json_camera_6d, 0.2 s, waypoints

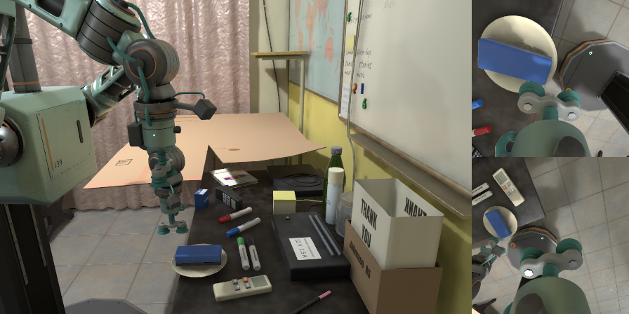R -122 37 560, 3 95 30, -8 30 -95, 40. L -164 193 854, 2 95 30, -100 4 -6, 40. Camera 541, -3 -95 -30
{"right": {"position": [-0.122, 0.037, 0.560], "rotation": [0.996, -0.003, -0.089, -0.083, 0.304, -0.949], "gripper": 0.040}, "left": {"position": [-0.164, 0.193, 0.854], "rotation": [0.067, 0.301, -0.951, -0.998, 0.039, -0.058], "gripper": 0.040}}

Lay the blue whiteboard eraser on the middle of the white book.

{"right": {"position": [-0.122, 0.036, 0.560], "rotation": [0.996, -0.003, -0.089, -0.083, 0.304, -0.949], "gripper": 0.040}, "left": {"position": [-0.163, 0.201, 0.846], "rotation": [0.032, 0.292, -0.956, -0.999, 0.033, -0.024], "gripper": 0.040}}
